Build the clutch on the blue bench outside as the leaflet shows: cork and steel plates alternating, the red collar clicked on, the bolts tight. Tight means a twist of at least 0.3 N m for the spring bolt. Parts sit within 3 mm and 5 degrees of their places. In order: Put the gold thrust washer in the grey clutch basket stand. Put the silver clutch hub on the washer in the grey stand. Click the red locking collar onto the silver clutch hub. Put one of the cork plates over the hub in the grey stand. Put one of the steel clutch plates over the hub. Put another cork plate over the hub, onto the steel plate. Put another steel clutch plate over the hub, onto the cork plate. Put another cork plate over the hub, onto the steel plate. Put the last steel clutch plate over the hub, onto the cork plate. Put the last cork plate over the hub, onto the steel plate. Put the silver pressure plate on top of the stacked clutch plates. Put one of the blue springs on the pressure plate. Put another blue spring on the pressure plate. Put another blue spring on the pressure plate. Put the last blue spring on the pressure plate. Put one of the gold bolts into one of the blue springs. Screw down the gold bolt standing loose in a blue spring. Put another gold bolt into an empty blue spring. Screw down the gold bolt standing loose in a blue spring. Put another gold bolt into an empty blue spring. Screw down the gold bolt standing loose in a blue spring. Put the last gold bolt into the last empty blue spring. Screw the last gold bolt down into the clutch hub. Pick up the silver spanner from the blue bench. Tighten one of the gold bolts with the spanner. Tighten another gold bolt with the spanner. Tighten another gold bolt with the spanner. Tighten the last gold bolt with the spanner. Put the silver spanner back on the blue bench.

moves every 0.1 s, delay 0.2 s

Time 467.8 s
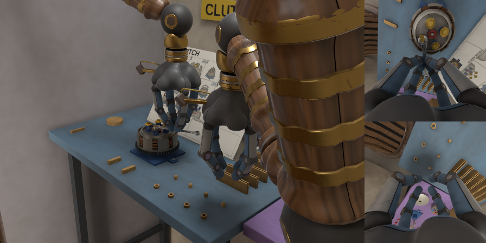C522 R529598418500600500587500550029t500475679i525500679m500524678r475500679e540562320 L499598479500600500472500596001t500509681i511498680m500488680r488501681e412476503

L493499489500522500500e507490502
L492499489500522500500e507489502
L492499490500521501500e507487503
L491499490500521501500
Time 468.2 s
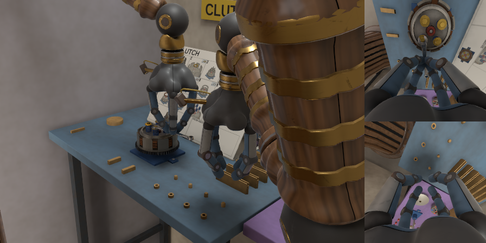C522 R529598418501600500587500550029t500475679i525500679m500524678r475500679e540563320 L497598475501600500504500600001t500509681i511498680m500488680r488501681e413472504

L491499491500520501500
L493499494500513500500
hold
hold
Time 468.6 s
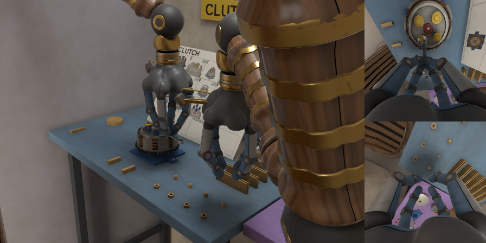C522 R529598418501600500587500550029t500475679i525500679m500524678r475500679e541563321 L494598472501600501530499596001t500509681i511498680m500489680r488501681e415467504

hold
L501500500499494501500
L503499502499489501500
L503499501500491501500
